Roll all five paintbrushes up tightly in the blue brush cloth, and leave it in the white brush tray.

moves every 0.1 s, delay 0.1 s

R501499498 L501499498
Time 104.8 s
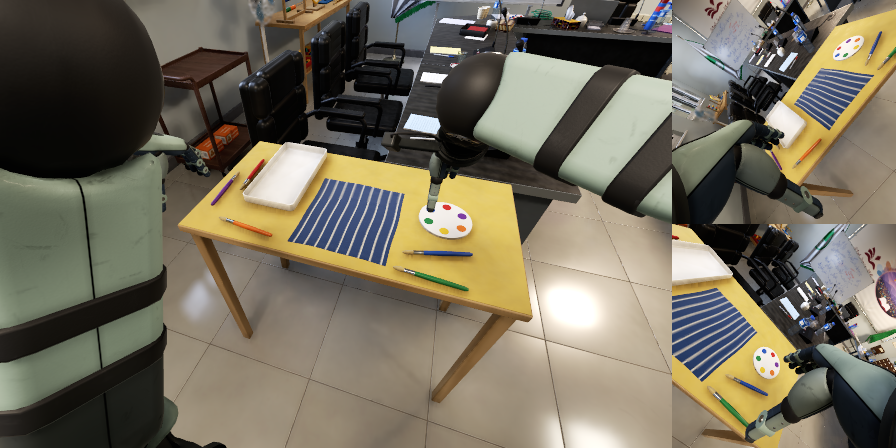C545 R541579351500600500538500593081t513490603i518589604m503590605r489590602e555521265 L436575348501600501462501407081t513510603i518411604m503411605r489410602e466510284

R501497498 L501496499
R501490498e499492501 L500489499e500491501
R500481499e499483501 L500481498e500482501
R500474499e499478501 L500475498e500477501
R500473498e499478501 L501473498e500477500
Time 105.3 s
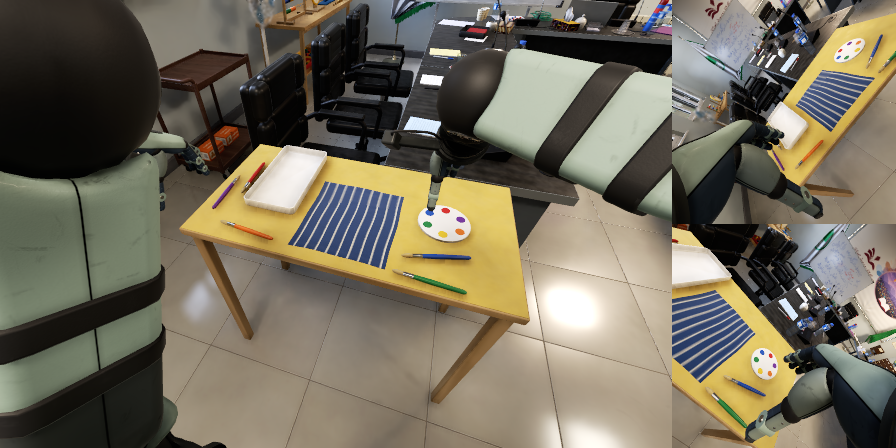C545 R541578351500600500538500593081t513490603i518589604m503590605r489590602e555522264 L436574348501600500462501407081t513510603i518411604m503411605r489410602e466511283

R501474498e499478501 L501474498e500478500
R501480499e500480502 L501479499e500479502
R501489499e502485503 L500488499e501484504
hold
hold
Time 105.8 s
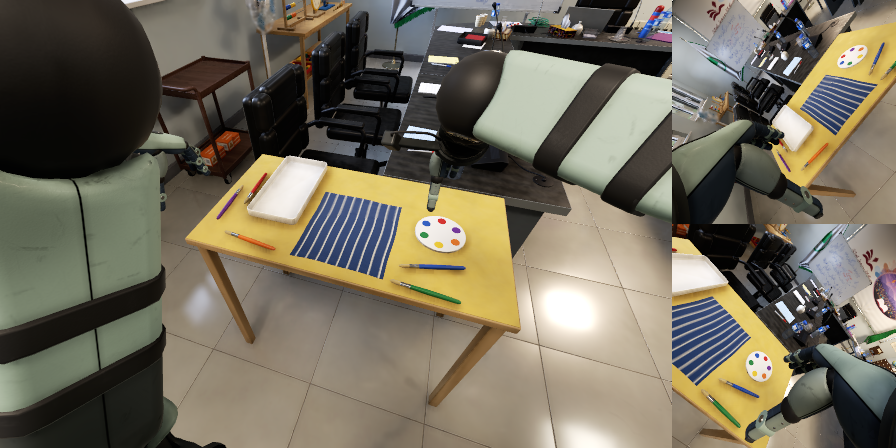C545 R541579351500600500538500593081t513490603i518589604m503590605r489590602e555522265 L436575348501600500462501407081t513510603i518411604m503411605r489410602e466510283

hold
hold
hold
B503502500
B509508501
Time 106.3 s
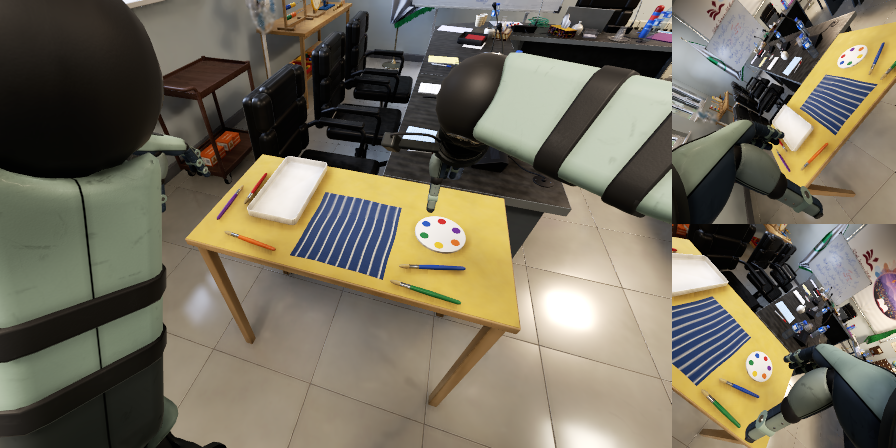C545 R541579351500600500538500593081t513490603i518589604m503590605r489590602e555521265 L436575348501600500462501407081t513510603i518411604m503411605r489410602e466510284

B518517502
B528526504
B536532505
B543538506
B547542506
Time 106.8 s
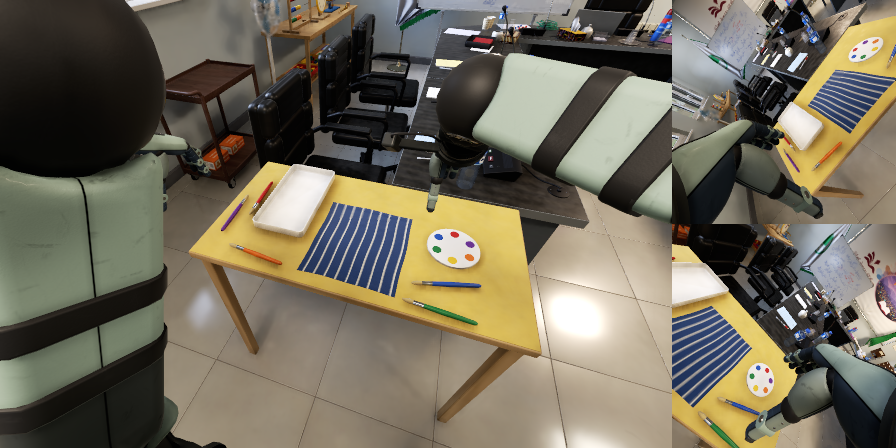C545 R541579352500600500538500593081t513490603i518589604m503590605r489590602e556521263 L436575349501600500462501407081t513510603i518411604m503411605r489410602e467510282

B550545506
R499498498 B550545506
B550545506
B546542506
B541537505
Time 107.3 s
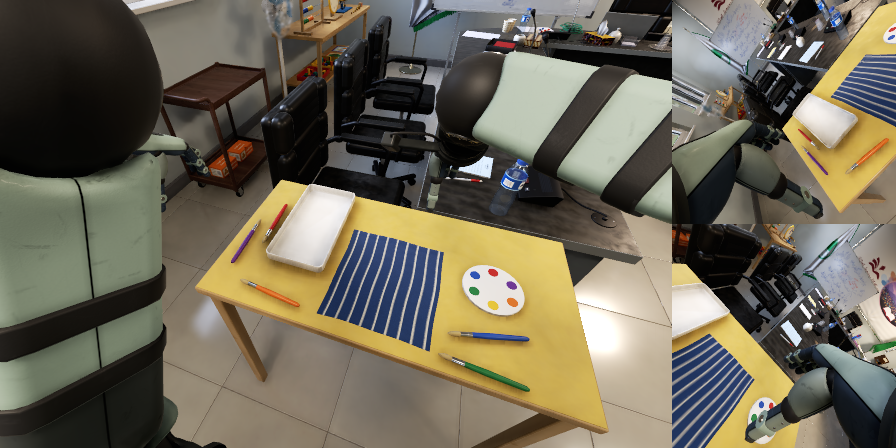C545 R541579351500600500538500593081t513490603i518589604m503590605r489590602e556521261 L436575348501600500462501407081t513510603i518411604m503411605r489410602e468510280

B535531504
B526523503
B517516502
B509508501
hold
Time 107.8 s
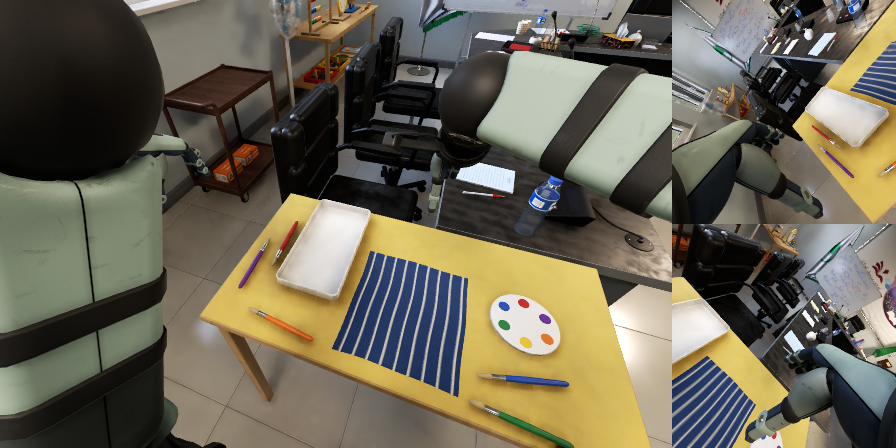C545 R541579350500600500538500593081t513490603i518589604m503590605r489590602e556521262 L437575347501600500462501407081t513510603i518411604m503411605r489410602e467510281

hold
hold
hold
hold
hold
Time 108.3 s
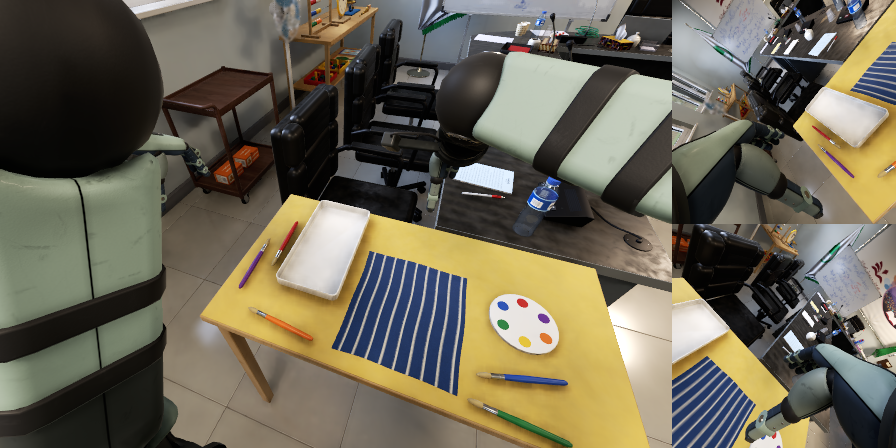C545 R540579351500600500538500593081t513490603i518589604m503590605r489590602e555521265 L436575348501600500462501407081t513510603i518411604m503411605r489410602e466510284

R501499498 L501499498
hold
hold
hold
L500500500
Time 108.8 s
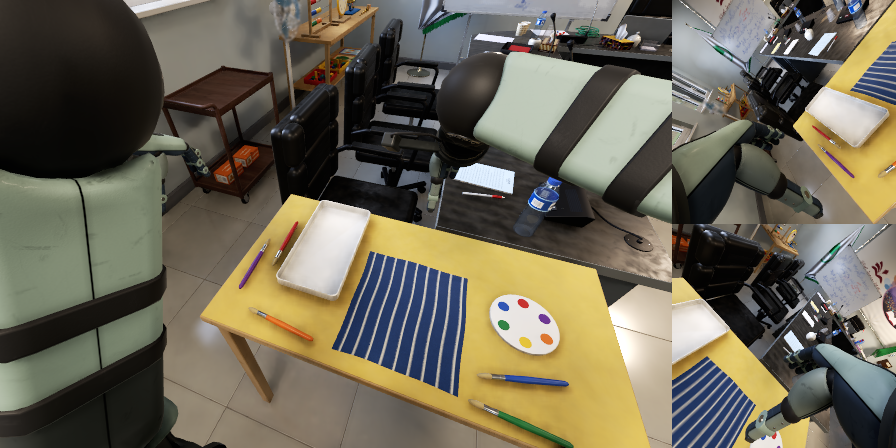C545 R541578351500600500538500593081t513490603i518589604m503590605r489590602e555521265 L436575348501600500462501407081t513510603i518411604m503411605r489410602e466510284

L500505501500499499500
L500514504500498498500e493501506
L500525508500498496500e487501510
L500537510500497495500e481503514
L501549510499495495500e477505517
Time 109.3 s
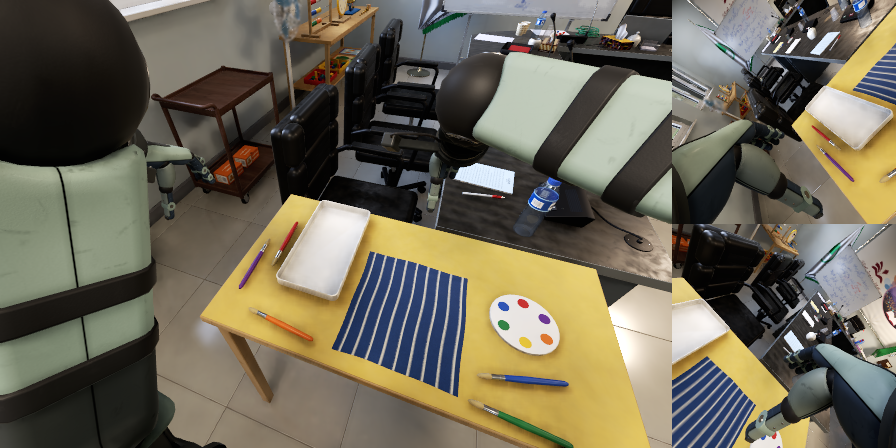C545 R541579351500600500538500593081t513490603i518589604m503590605r489590602e555521265 L436583351505600500464502407081t513510603i518411604m503411605r489410602e463510286

L504559508498494495500e472507519
L508565503498494496500e468509521
L513568495497496498500e466512521
L519568487497497499500e464515521
L525563480497499501500e463517520
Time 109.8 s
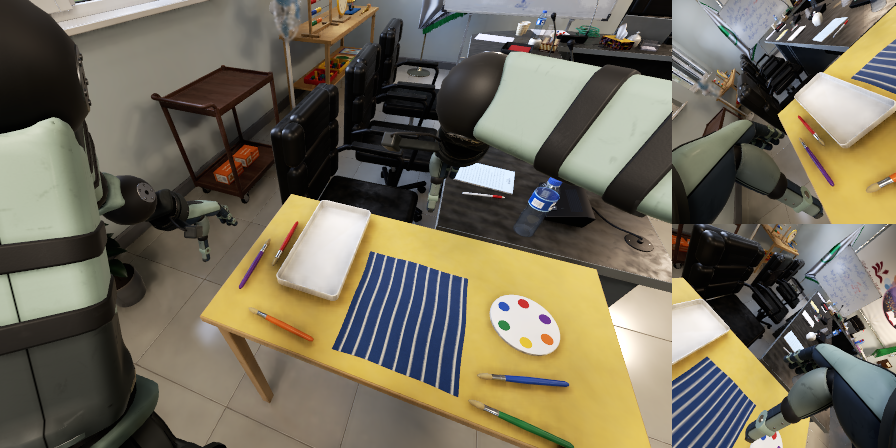C545 R541578351500600500538500593081t513490603i518589604m503590605r489590602e555521264 L440615352512599496473500404081t513510603i518411604m503410605r489410602e449514295

L529555475498502503500e464519518
L530544473499505504500e466520515
L530534472500507505500e467521513
L528522475502508505500e470520510
L525514479503508504500e474519507
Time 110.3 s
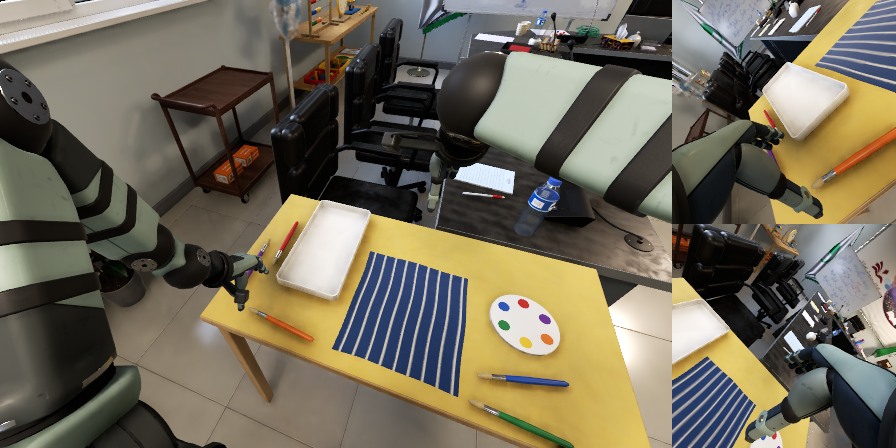C545 R541579351500600500538500593081t513490603i518589604m503590605r489590602e555521264 L455640340506600494467496406081t513510603i518411604m503411605r489410602e430523303

L520508483504507504500e479517505
L516503487504506503500e484513504
L511499491503505502500e489509503
L507499494502503501500e494506502
Le497503501
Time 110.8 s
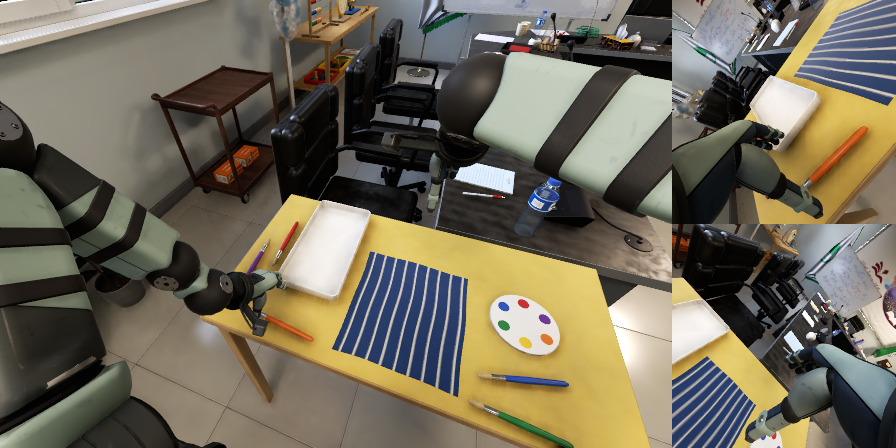C545 R541579351500600500538500593081t513490603i518589604m503590605r489590602e555521264 L463643333500600500456500410081t513510603i518411604m503411605r489410602e420531306

hold
hold
hold
L500499499
L500498498
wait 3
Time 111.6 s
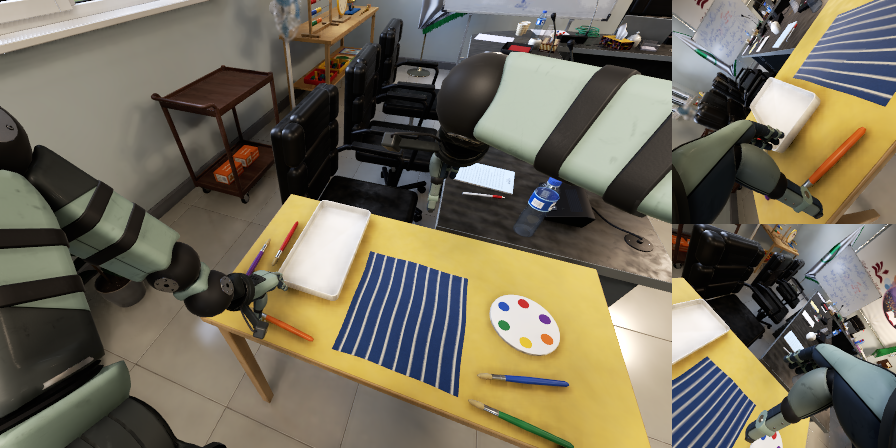C545 R541579351500600500538500593081t513490603i518589604m503590605r489590602e555521264 L463642333500600500456500410081t513510603i518411604m503411605r489410602e419531306

R502502496t500503501i500497501m500497500r500497500 L501509499t500497501i500503501m500503500r500504500
R504506492t500507501i500493501m500493500r500493500 L501519499t500494501i500507501m500507500r500507500
R508512487t500510501i500490501m500490500r500490500 L500525498500501501500t500490501i500510501m500510500r500510500
R512518482t500511500i500490500m500489500r500490500 L500522499t500489500i500510500m500511500r500510500
R517525475500501500500t500510500i500490500m500489500r500489500 L501514498t500489500i500510500m500511500r500511500
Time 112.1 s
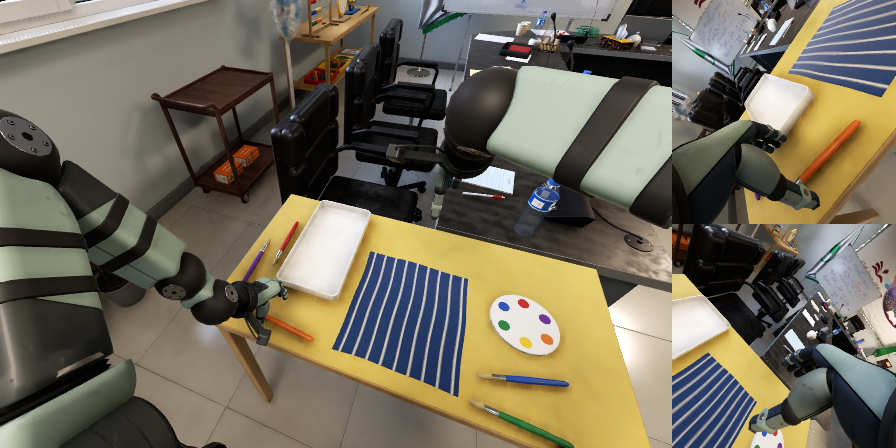C545 R543582348500600500538500593070t513498605i518580606m503581605r490581602e559520263 L463650333500600500456500410070t513502605i518420606m503419605r490419602e418538310

R520531469t500511500i500490500m500489500r500489500 Lt500489500i500510500m500511500r500511500
R524538463t500511500i500489500m500489500r500489500 Lt500489500i500511500m500511500r500511500
R526543459500501500500t500512500i500489500m500489500r500489500 Lt500489500i500511500m500511500r500511500
R527545457t500501500i500499500m500498500r500494500 L500499499t500499500i500501500m500501500r500505500
R528546457t500505499i500498499m500499499r500495500 Lt500494499i500502499m500501499r500505500
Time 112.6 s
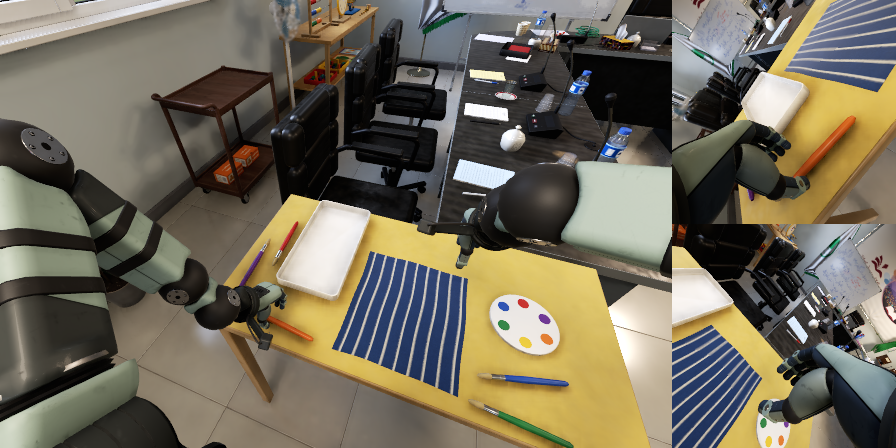C545 R554601331500600500539500592038t513514605i518564606m503565605r490565602e574521258 L463652333500600500455500410038t513486605i518436606m503436605r490435602e417542313

R528546456t500499500i500498500m500498500r500499500 Lt499500500i500503500m500503500r500502500
R527546457500501500500t500504500i500495500m500495500r500497500e533519494 Lt500496500i500505500r500503500
R528546456t500504500i500496500 Lt500496500i500504500m500504500r500502500
R528546457500501500500t500503500i500498500m500499500 Li500502500m500501500
R528545457t500509498i500496499m500498499 Lt501491498i500505499m500502499
